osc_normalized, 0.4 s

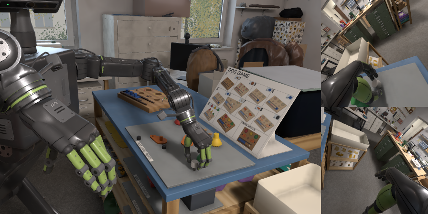R 376 -318 258, 0 0 -100, 100 0 0, 96, tips 15 -12 123, 21 106 124, 4 106 125, -13 107 122, -28 104 102. L 539 117 40, -1 0 -100, -85 52 0, 32, tips 15 -23 124, 24 -71 125, 7 -70 125, -10 -40 66, -21 -39 59. Base. Camera 594 -638 526, -22 91 -36, 97 25 4

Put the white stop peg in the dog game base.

[0.000, 0.000, 0.000, 0.000, 0.000, 0.000, -1.00, 0.000, 0.000, 0.000, 0.000, 0.000, 0.000, 0.000, 0.000, 0.000, 0.000, 0.000, 0.000, 0.000, 0.000, 0.000, 0.000, 0.000, 0.000, 0.000, 0.000, 0.000, 0.63, 0.000, -0.035, 0.000, 0.000, 0.031, 0.000, 0.000, 0.034, 0.000, 0.000, 0.000, 0.000, 0.000, 0.000, 0.000, 0.000, 0.000, 0.000]
